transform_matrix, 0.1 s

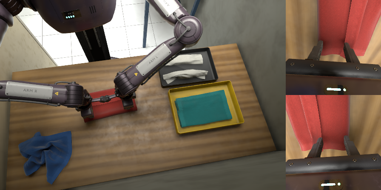R 392 -110 52, 0 0 -100, 100 -7 0, 52. L 406 77 51, 0 0 -100, -100 7 0, 52. Base. Camera 701 29 1012, -30 14 -94, 32 95 3
right matrix: 0.072 0.997 0.002 0.392 0.997 -0.072 0.002 -0.110 0.002 0.002 -1.000 0.052; gripper: 0.052
left matrix: -0.069 -0.998 0.001 0.406 -0.998 0.069 0.000 0.077 0.000 -0.001 -1.000 0.051; gripper: 0.052
base: 0.000 0.000 0.000

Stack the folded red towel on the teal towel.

right matrix: 0.072 0.997 0.002 0.392 0.997 -0.072 0.001 -0.109 0.002 0.002 -1.000 0.050; gripper: 0.048
left matrix: -0.069 -0.998 0.001 0.406 -0.998 0.069 0.000 0.078 0.000 -0.001 -1.000 0.050; gripper: 0.048
